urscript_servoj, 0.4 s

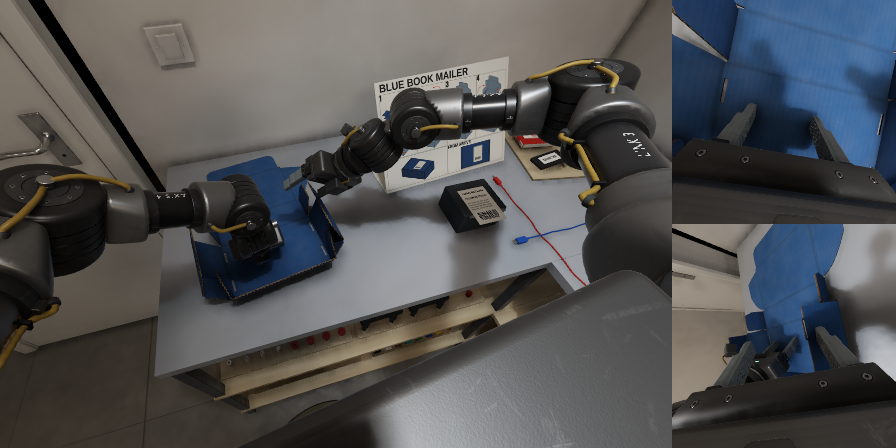R joints 83 44 -99 107 -33 -14 -30, 587 -145 168, 43 55 -71, 3 -80 -60, 85. L joints 81 -6 -119 76 -59 -28 -4, 571 -4 18, 44 2 -90, 5 -100 0, 75. Torso joints 781. Base. Camera 115 -28 669, 56 -23 -80, -37 -93 0
servoj([1.4406, 0.7754, -1.7326, 1.8748, -0.5703, -0.2358, -0.5259]) # right
rq_move(57) # right
servoj([1.4169, -0.1069, -2.0724, 1.3251, -1.0365, -0.4833, -0.0679]) # left
rq_move(82) # left
set_torso([0.781])
set_base([0.000, 0.000, 0.0000])

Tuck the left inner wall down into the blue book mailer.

servoj([1.6616, 0.4240, -1.7722, 1.5082, -1.1268, -0.0101, 0.0945]) # right
rq_move(0) # right
servoj([1.3991, -0.1145, -2.0913, 1.2926, -1.0116, -0.4656, -0.0881]) # left
rq_move(81) # left
set_base([0.000, 0.000, 0.0001])
